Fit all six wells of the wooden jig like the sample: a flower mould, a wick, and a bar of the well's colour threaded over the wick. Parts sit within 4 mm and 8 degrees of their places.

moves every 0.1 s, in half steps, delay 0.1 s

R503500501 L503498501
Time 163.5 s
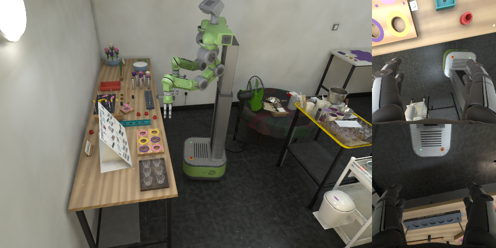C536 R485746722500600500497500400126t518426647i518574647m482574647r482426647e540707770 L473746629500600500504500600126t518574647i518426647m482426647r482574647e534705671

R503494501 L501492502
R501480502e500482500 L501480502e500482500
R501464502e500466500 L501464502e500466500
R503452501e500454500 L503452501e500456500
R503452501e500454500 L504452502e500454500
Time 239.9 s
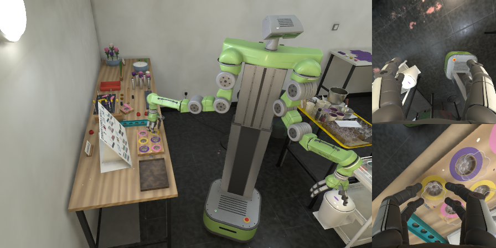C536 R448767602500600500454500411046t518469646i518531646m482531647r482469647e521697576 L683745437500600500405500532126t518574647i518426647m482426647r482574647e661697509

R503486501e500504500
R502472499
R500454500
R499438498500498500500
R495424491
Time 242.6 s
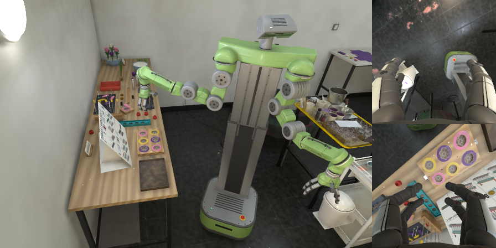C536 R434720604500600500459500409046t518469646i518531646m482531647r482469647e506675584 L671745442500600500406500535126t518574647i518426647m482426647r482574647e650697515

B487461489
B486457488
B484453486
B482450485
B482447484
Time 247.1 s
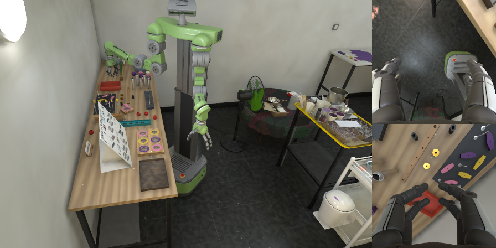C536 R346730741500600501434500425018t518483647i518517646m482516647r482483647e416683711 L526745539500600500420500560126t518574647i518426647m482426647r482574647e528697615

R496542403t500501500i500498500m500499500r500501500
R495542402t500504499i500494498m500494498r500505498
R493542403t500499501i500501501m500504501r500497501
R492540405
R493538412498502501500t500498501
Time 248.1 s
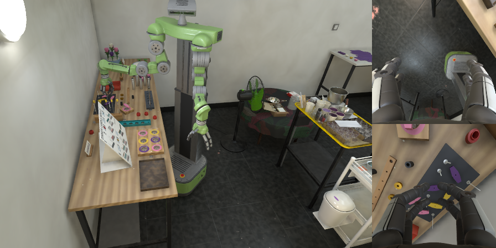C536 R343750696500600501433500426014t518485647i518515646m482515646r482485646e420691696 L526745539500600500420500560126t518574647i518426647m482426647r482574647e528697615

R501522477
R500516488
R501510495
hold
hold
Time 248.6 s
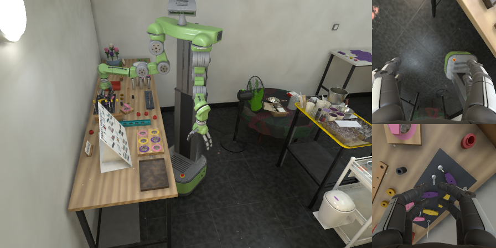C536 R343754692500600500433500425014t518485647i518515646m482515646r482485646e420692695 L526745539500600500420500560126t518574647i518426647m482426647r482574647e528697615

hold
R499506503
R496516505
R496526505
R498530504
R501528502
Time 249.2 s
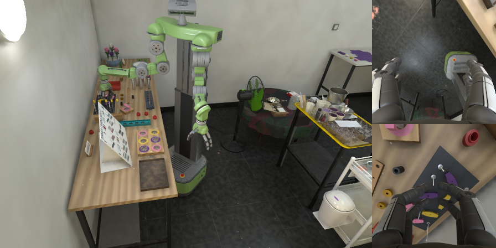C536 R342760692500600500433500425015t518485647i518515646m482515646r482485646e419694696 L526745539500600500420500560126t518574647i518426647m482426647r482574647e528697615

R501518502
R501508502
hold
R503500501
hold
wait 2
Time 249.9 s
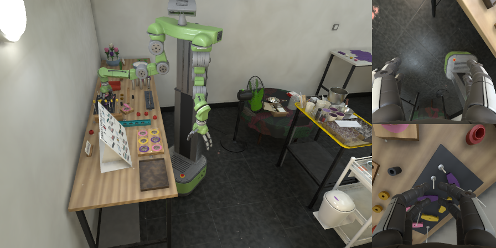C536 R342762693500600500433500425015t518485647i518515646m482515646r482485646e419695696 L526745539500600500420500560126t518574647i518426647m482426647r482574647e528697615

Rt500505500i500496500m500496500r500504500
hold
Rt500505500i500495500m500495500
Rt500505500i500495500m500495500r500504500
Rt500505500i500495500m500495500r500504500
Rt500505500i500495500m500495500
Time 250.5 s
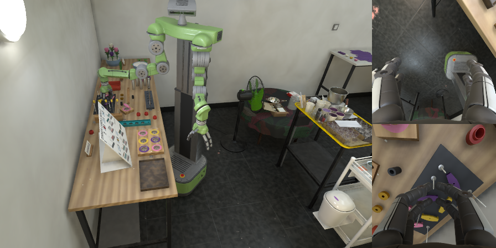C536 R342762693500600500433500425001t518492647i518509647m482509647r482490646e419695696 L526745539500600500420500560126t518574647i518426647m482426647r482574647e528697615

Rt500502500i500495500m500495500r500504500
Rt500500499i500500499r500504500
Ri500500499r500504500
Rt500504498i500496498m500498498r500501499
Rt500504499i500496499m500498498
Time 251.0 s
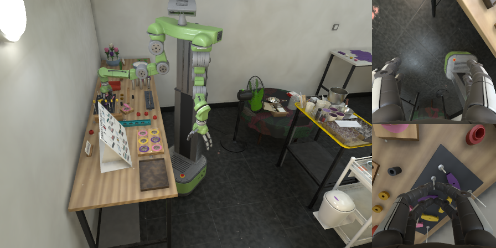C536 R342762693500600500433500425000t518493646i518508647m482506647r482493647e419695696 L526745539500600500420500560126t518574647i518426647m482426647r482574647e528697615

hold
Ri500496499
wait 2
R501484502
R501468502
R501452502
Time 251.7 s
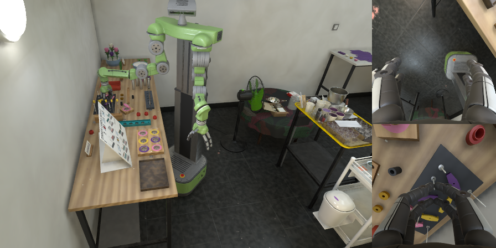C536 R342760693499600500433500425000t518494647i518508647m482506646r482492646e419694696 L526745539500600500420500560126t518574647i518426647m482426647r482574647e528697615

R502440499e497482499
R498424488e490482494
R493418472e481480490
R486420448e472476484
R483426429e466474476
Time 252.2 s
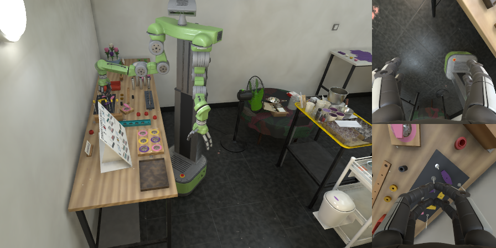C536 R341742688499600500433500425000t518495646i518507647m482506646r482492646e417689693 L527745539500600500420500560126t518574647i518426647m482426647r482574647e528697615

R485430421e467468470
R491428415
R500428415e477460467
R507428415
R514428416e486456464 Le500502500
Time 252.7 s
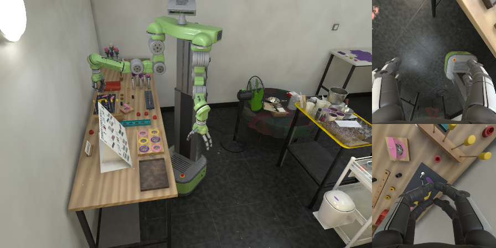C536 R338723666499600501433500425000t518494647i518507647m482506646r482492646e410679685 L526745539500600500420500560126t518574647i518426647m482426647r482574647e528697615

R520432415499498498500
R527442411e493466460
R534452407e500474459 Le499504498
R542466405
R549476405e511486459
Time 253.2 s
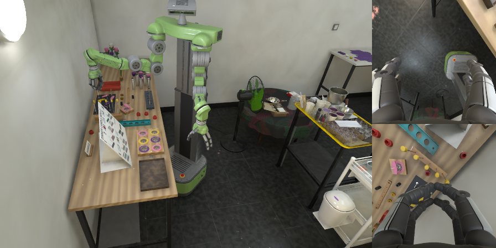C536 R345707641500600501434500425000t518494647i518507647m482506646r482492646e410669674 L526745539500600500420500560126t518574647i518426647m482426647r482574647e528698615

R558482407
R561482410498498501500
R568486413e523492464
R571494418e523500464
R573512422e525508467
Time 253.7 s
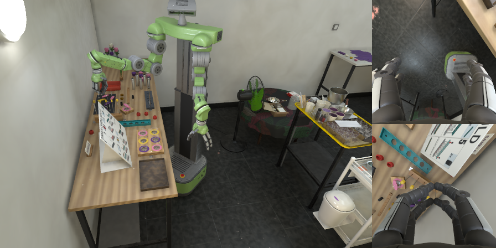C536 R361703616499600501435500424000t518494647i518507647m482506646r482492646e416667664 L527745539500600500420500560126t518574647i518426647m482426647r482574647e528698615

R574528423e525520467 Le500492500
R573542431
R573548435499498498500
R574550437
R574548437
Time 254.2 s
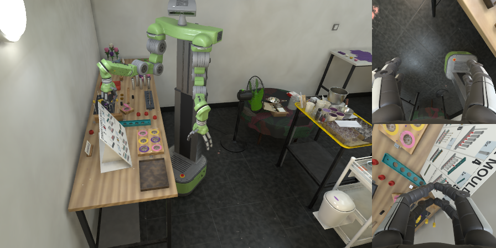C536 R381713596500600501435501424000t518494647i518507647m482506646r482492646e423674656 L527745539500600500420500560126t518574647i518426647m482426647r482574647e528697615

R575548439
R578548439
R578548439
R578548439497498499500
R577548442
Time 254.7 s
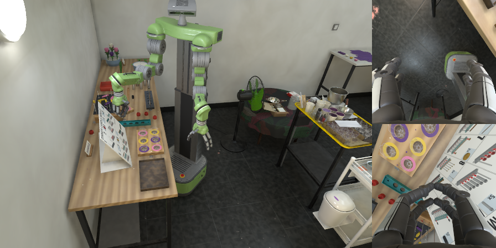C536 R402726579500600501435501424000t518494647i518507647m482506646r482492646e431679648 L527745539500600500420500560126t518574647i518426647m482426647r482574647e528697615

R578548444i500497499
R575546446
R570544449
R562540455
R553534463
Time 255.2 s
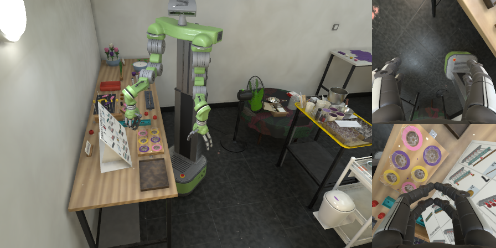C536 R423739564500600501436501423000t518494647i518507647m482506646r482492646e438681638 L527745539500600500420500560126t518574647i518426647m482426647r482574647e528697615

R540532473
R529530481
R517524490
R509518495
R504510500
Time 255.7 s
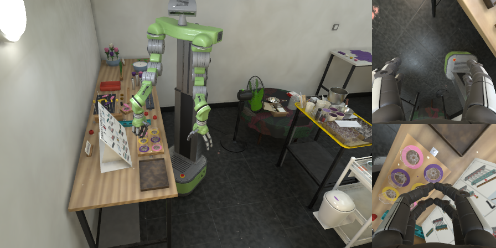C536 R431748557500600501436501423000t518494647i518507647m482506646r482492646e441682634 L527745539500600500420500560126t518574647i518426647m482426647r482574647e528697615

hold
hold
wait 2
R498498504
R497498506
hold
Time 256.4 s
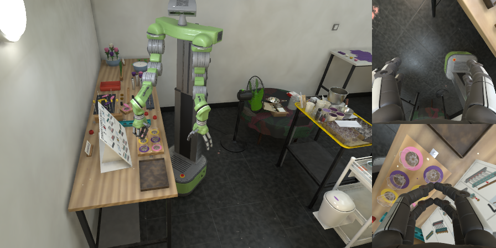C536 R432749557500600500436500423000t518494647i518507647m482506646r482492646e441682634 L527745539500600500420500560126t518574647i518426647m482426647r482574647e528697615

hold
hold
R490492510t500501500i500498499m500499500r500501500
R479486519t500497500i500502499m500503500r500497500
R467478530t500492500i500507499m500508500r500494500
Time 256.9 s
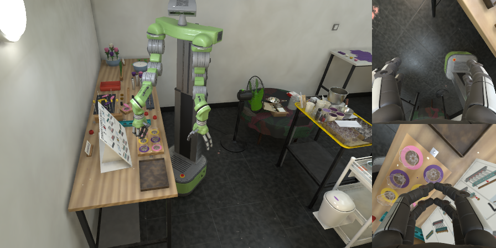C536 R430748558500600500436500423000t518494647i518507647m482506646r482492646e440683635 L527745539500600500420500560126t518574647i518426647m482426647r482574647e528697615

R457470538t500491500i500508500m500509501r500493501
R444460548m500507501r500495501
R437454555r500497500
R428452560
R425450561
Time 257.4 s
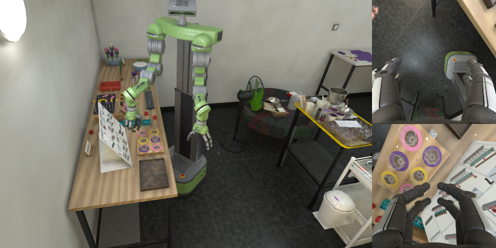C536 R416738569500600499436500423015t518485647i518515647m482515647r482485647e435682645 L527745539500600500420500560126t518574647i518426647m482426647r482574647e528697615

R424448564
R422446565
R422448565503502501500
R423448567
R425448566
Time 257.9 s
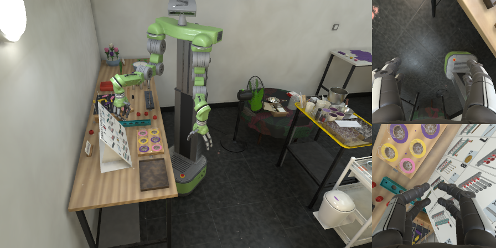C536 R395724586500600500435500424015t518484647i518515647m482515647r482485646e428677655 L527745539500600500420500560126t518574647i518426647m482426647r482574647e528697615

R425448566
R426446568
R427450569
R426456572
R425464575500502500500
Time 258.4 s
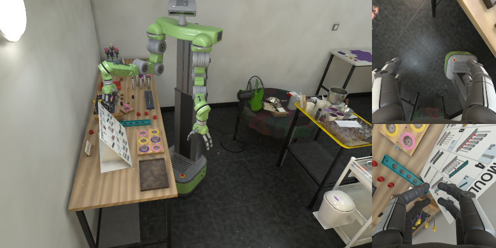C536 R375711603500600500435500424015t518484647i518515647m482515647r482485646e420669662 L527745539500600500420500560126t518574647i518426647m482426647r482574647e528697615

R428480580
R430496584
R434516586
R439528588501502502500
R447538588
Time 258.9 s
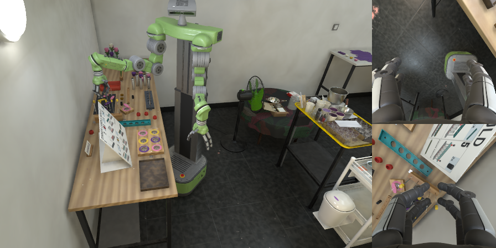C536 R356709625500600499435500424015t518485647i518515647m482515647r482485646e414670671 L527745539500600500420500560126t518574647i518426647m482426647r482574647e528697615

R452542590
R459544593
R465544596
R474550595
R481556592
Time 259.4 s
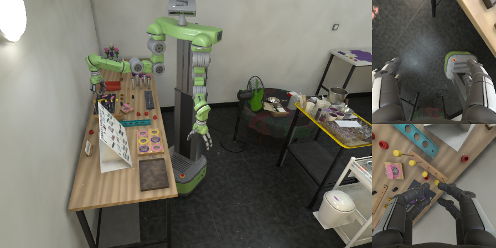C536 R343721649500600500434500425015t518485647i518515647m482515647r482485646e412680681 L526745539500600500420500560126t518574647i518426647m482426647r482574647e528697615

R488564588501502502500
R495570584
R502570577
R508566571
R511558563
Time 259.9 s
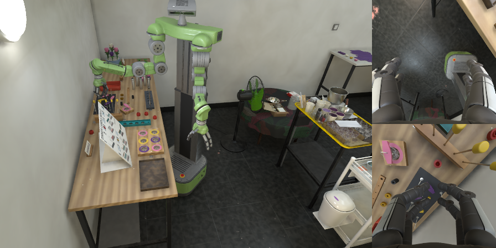C536 R341740671500600500433500425015t518485647i518515647m482515647r482485646e416692690 L526745539500600500420500560126t518574647i518426647m482426647r482574647e528697615

R512552553
R511544540
R510538529
R506528519
R506520510
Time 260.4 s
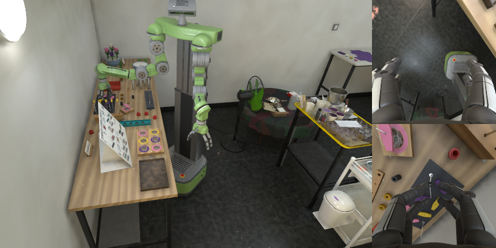C536 R343752683500600500433500425015t518484647i518515647m482515647r482484646e420699693 L526745539500600500420500560126t518574647i518426647m482426647r482574647e528697615

R503510505
hold
hold
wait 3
R504500500
hold
